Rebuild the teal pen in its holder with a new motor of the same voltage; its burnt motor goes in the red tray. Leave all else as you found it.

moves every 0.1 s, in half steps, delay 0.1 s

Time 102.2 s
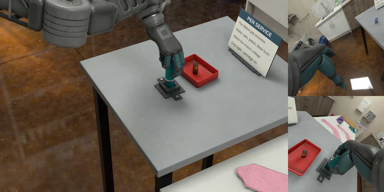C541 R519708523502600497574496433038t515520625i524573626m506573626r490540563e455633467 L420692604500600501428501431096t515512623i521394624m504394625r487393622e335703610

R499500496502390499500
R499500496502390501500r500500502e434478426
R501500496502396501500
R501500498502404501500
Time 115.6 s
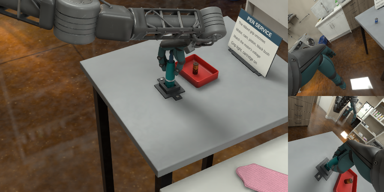C541 R520708523498600503442496582021t515528624i524565626m506564625r490541559e457636471 L420692604500600500428501431096t515512623i521394624m504394625r487393622e335703610

R498500499502612499500m500496499r500501498
R498500499502606499500t502511497i499492498
R496502499500598500500e443470440 Le501500502
R496502499500582500500
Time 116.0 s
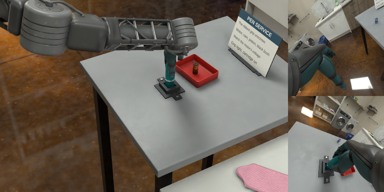C541 R520708522500600504509496600021t515529624i524565626m506564625r490542557e447630457 L419692604500600500428500431096t515512623i521394624m504394625r487393622e335703610

R496500501502562499500
R498500501501550498500
R498502501499548498500
R498502501500548500500t502507498i499494498m500498499r500501499
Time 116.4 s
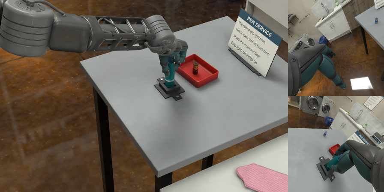C541 R520708522503600503559496581021t515529624i524565626m506564625r490542557e440624450 L420692604500600501428501431096t515512623i521394624m504394625r487393622e335703610

R498500501501546502500t502508498i499493498m500497499
R498502501500546500500t502509498
R499502502500546500500t502508498
R499500502500548500500t502510498
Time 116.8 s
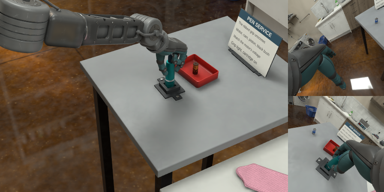C541 R519708522503600502580496560021t515528624i524565626m506564625r490543556e439622450 L420692604500600501428501431096t515512623i521394624m504394625r487393622e335703610

R499502502500550500500t503511498i498493498m500496499
R499502502500564500500i498492498
R499502502500580500500t503511497
R499502504500594500500
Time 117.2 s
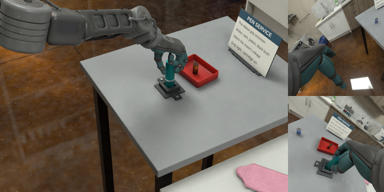C541 R519708523503600501597496525021t515529624i524565626m506564625r490543556e440624451 L420692604500600501428501431096t515512623i521394624m504394625r487393622e335703610

R499502504500604500500
R501502504500612500500
R501502504498614501500
R499502504498602501500
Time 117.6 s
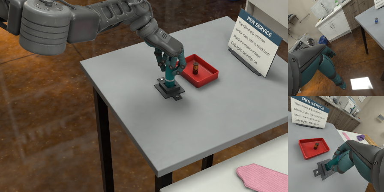C541 R519708523503600499589497454021t515528624i524565626m506563625r490543556e450631460 L420692604500600501428501431096t515512623i521394624m504394625r487393622e335703610

R499502504498578501500
R499502502499550502500e526514545
R499502502499524502500
hold
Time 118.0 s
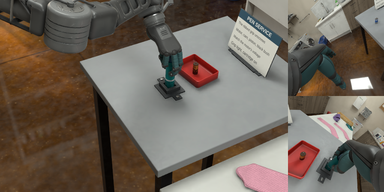C541 R519708523502600497549496413021t514528624i524564626m506564625r490543556e458638473 L420692604500600501428501431096t515512623i521394624m504394625r487393622e335703610

hold
R500502500501510502500
R500502500500524500500t505516496i498489497m500493497
R501502502500538500500t506519494i498488496m500492496
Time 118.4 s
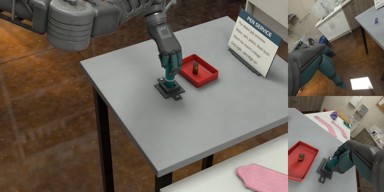C541 R519708523501600496544496410021t514528624i524564626m506564625r490543556e459638474 L420692604500600501428501431096t515512623i521394624m504394625r487393622e335703610

R501502502500548500500
R501502502500554500500t506519494
R501502502500554500500m500492497
R501502502500554500500
